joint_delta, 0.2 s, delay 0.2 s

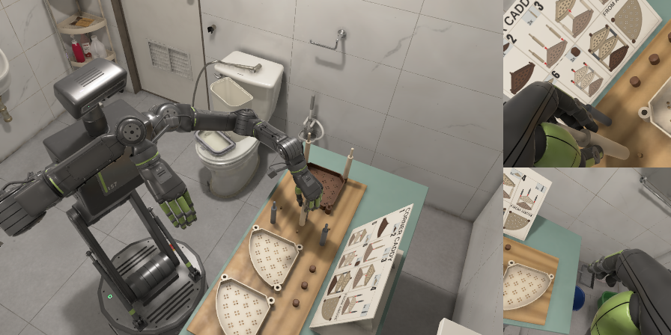R joints 133 20 -85 93 -84 97 -106, 426 -21 492, 0 0 -100, 100 0 0, 96, tips 15 -12 123, 21 106 124, 4 106 125, -13 107 122, -28 104 102. L joints 36 59 -20 97 58 -75 14, 529 406 168, 0 -1 -100, -100 5 0, 14, tips 15 -32 125, 21 -60 126, 3 -60 126, -13 -54 122, -27 -56 109. Torso joints 430. Base. Camera 992 -341 1338, -46 48 -75, 72 70 0

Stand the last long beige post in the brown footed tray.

R500500500501500500500500 L548503510389452493536487t501490498i500507498m501503498r500500500l500500500 B500500500
